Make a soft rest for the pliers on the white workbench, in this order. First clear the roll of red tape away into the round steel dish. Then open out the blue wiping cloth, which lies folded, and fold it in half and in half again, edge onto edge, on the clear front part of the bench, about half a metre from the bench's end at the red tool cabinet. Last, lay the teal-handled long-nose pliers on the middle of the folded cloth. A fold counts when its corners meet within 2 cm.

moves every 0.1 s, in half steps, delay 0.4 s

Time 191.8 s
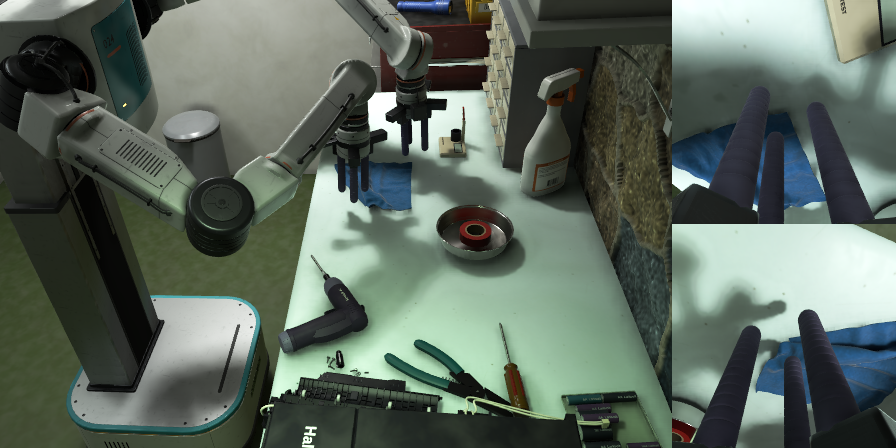C537 R495686527495600497414497551041e440641451 L535688572504600505596498474040e466581629

R484516525 L498526500
R484524525 L498528500
R491526518 L500522500
R497526509 L498520498
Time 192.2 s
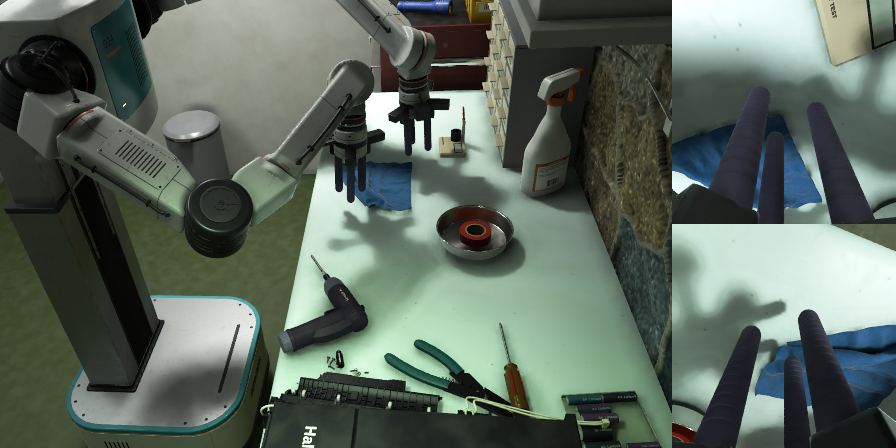C537 R494687527495600497414497551041e440641452 L535688572505600505596497474040e466581629

R503522504500500500500 L498516498
R507514503
R509506505 L498504500
R509504505
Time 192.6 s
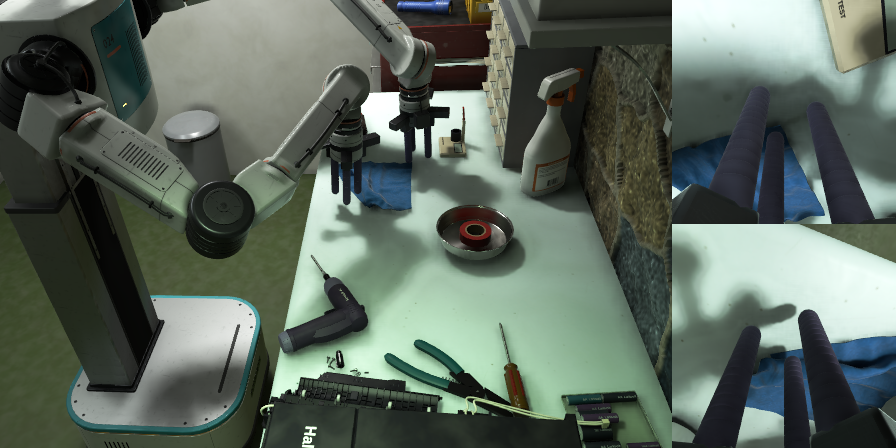C537 R492692532494600497414497550041e440645455 L535695573504600505596497474040e467585627

R504506501
R500506500
R496504499
R485504496
